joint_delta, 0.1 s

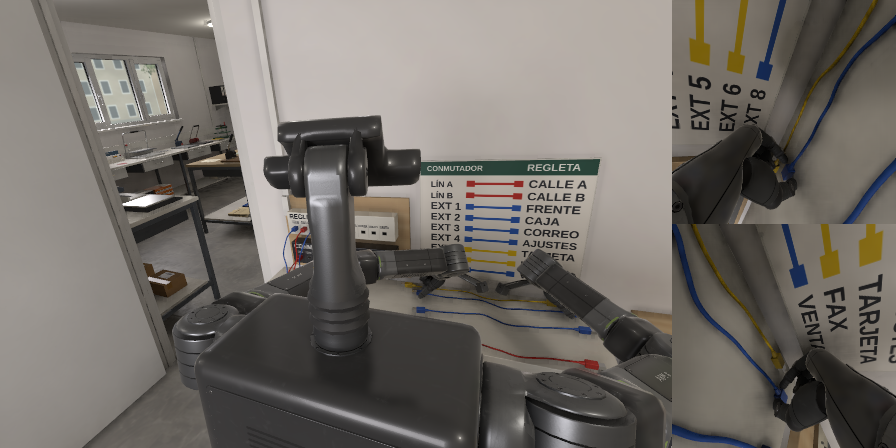R joints 70 37 -64 77 23 -78 26, 652 -350 863, 1 -54 -84, 100 0 1, 6, tips 14 33 123, 15 63 124, 7 44 72, -10 41 64, -21 39 58. L joints 87 -6 -94 48 38 -85 49, 650 23 864, 1 54 -84, -100 1 -1, 13, tips 15 -27 124, 15 -67 126, 6 -44 74, -10 -40 66, -21 -39 60. Torso joints 246. Base. Camera -254 -143 1456, 84 40 -36, 40 -91 -10

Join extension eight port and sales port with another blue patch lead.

R499500499498501501500494t505530487i506472487m500500497r500500497l501500499 L499500500499501501500493t500495501i500506500m500500499r500500500l500500500 B500500500
